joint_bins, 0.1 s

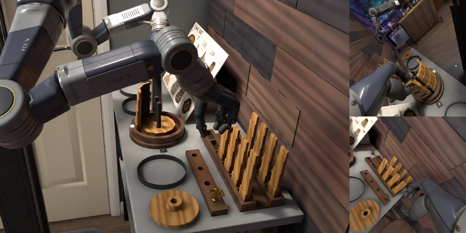R joints 102 57 -85 110 71 -69 -18, 398 -371 274, 0 0 -100, 94 34 0, 26, tips 15 26 124, 24 67 125, 6 67 125, -10 40 66, -21 39 59. L joints 50 20 -43 93 64 -111 -86, 372 156 195, -3 -17 -99, 15 97 -17, 5, tips 15 -36 124, 24 -55 125, 7 -56 125, -10 -43 56, -22 -42 51. Torso joints 789. Base. Camera 149 -1027 703, 21 84 -50, 97 -23 3

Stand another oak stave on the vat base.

128 128 128 128 128 128 128 68 128 128 128 128 128 128 128 128 128 128 128 128 128 128 128 130 124 128 131 125 129 130 0 128 128 128 128 128 128 128 128 128 128 128 128 128 128 128 128 128 128 128
